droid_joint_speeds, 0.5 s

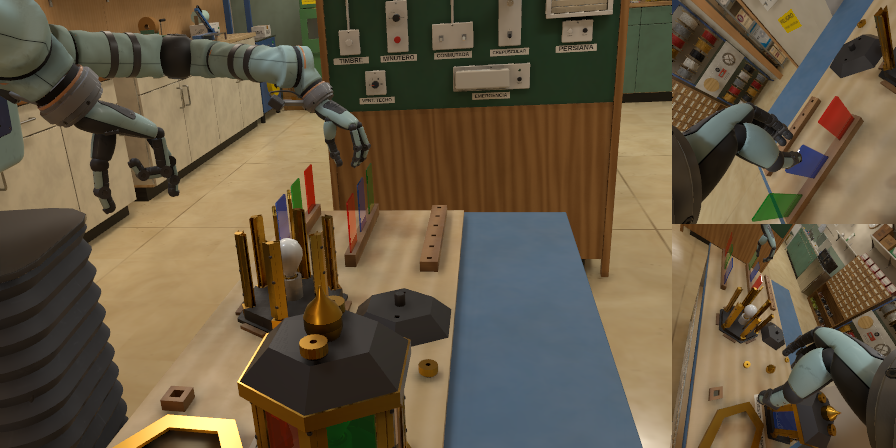R joints 145 92 -146 130 -92 33 -172, 409 -249 289, 0 0 -100, 80 60 0, 40, tips 13 3 104, 13 75 105, 5 37 62. L joints 65 60 -60 82 89 -55 26, 615 254 177, 4 -1 -100, -90 42 -4, 20, tips 13 -23 105, 18 -55 105, 3 -56 106. Torso joints 290. Base. Camera 665 -912 491, -6 93 -35, 100 4 -8

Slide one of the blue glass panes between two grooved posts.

[0.02, 0.01, 0.00, 0.00, 0.01, 0.03, -0.02, 0.50, 0.000, 0.000, 0.000, 0.000, 0.000, 0.000, 0.000, 0.000, 0.000, -0.02, -0.12, -0.15, -0.18, -0.42, 0.11, 0.57, 0.75, 0.000, 0.000, 0.000, 0.000, 0.000, 0.000, 0.000, 0.000, 0.000, -0.005, 0.000, 0.000, 0.000]
